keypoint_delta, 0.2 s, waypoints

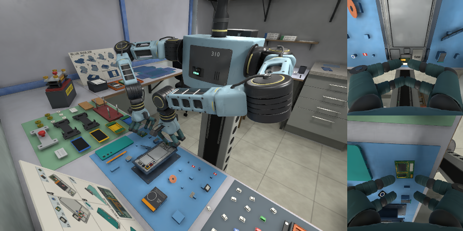R -142 490 639, 16 98 -13, 63 0 77, 32, tips 19 -24 109, 19 24 109, -19 24 109, -19 -24 109. L -8 446 518, 9 99 10, -74 0 67, 9, tips 19 11 109, 19 -13 110, -19 -6 107, -19 6 107. Base. Camera 506, 0 52 86, 100 0 0

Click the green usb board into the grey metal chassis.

R500500500497500496503500503t500499500i500500500m500500500r500500500 L501506502507500497494501509t500495496i500510494m500505496r500495496 B500500500
